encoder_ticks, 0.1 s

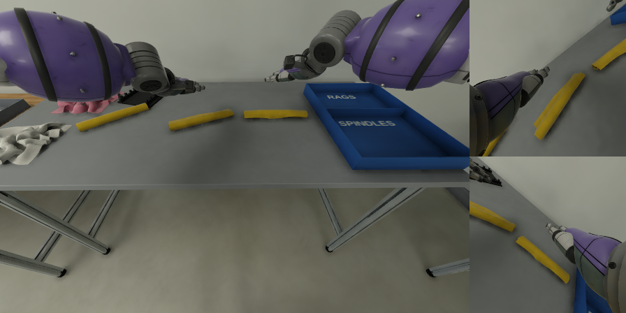R joints 136 38 -105 82 75 -51 43, 684 -152 979, 9 2 -100, 98 18 9, 29, tips 55 104 74, 27 143 97, 4 153 102, -18 145 97. L joints 142 37 -121 90 61 -43 68, 681 150 950, 19 -2 -98, -98 9 -19, 30, tips 56 -104 74, 27 -144 96, 4 -153 102, -17 -145 97. Torso joints 358. Base. Head 0 46. Camera 187 0 1239, 70 0 -72, 0 -100 0
3593,2480,856,2984,2900,1463,2534,29,55,104,74,27,143,97,4,153,102,-18,145,97,3664,2465,672,3076,2737,1560,2826,30,56,-104,74,27,-144,96,4,-153,102,-17,-145,97,358,0,0,2048,2048,2570

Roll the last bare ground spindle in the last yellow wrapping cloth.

3592,2480,855,2983,2899,1464,2534,30,55,104,75,27,144,96,4,153,102,-18,145,97,3613,2457,688,3119,2560,1509,3008,30,56,-104,74,27,-144,96,4,-153,102,-18,-145,97,358,0,0,2048,2048,2568
